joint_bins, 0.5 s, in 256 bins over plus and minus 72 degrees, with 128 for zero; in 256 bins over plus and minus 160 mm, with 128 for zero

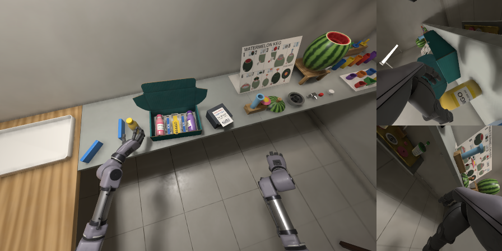R joints -23 26 102 -13 -49 14, 352 -491 740, -5 -49 -87, 100 -3 -4, 96, tips 15 -12 123, 26 105 124, 5 106 125, -16 106 122, -40 102 103. L joints -16 20 114 61 -22 -123, 506 302 862, 94 26 -22, -26 96 0, 76, tips 15 -1 125, 25 -92 125, 5 -92 125, -15 -92 122, -37 -88 109. Torso joints 451. Base. Camera 222 0 1543, 44 0 -90, -1 -100 0

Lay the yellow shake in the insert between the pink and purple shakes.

128 128 128 128 128 128 255 128 128 128 128 128 128 128 128 128 128 128 128 128 128 128 134 128 120 136 127 120 195 128 127 128 128 129 128 128 129 128 128 128 128 128 128 128 128 128 128 128
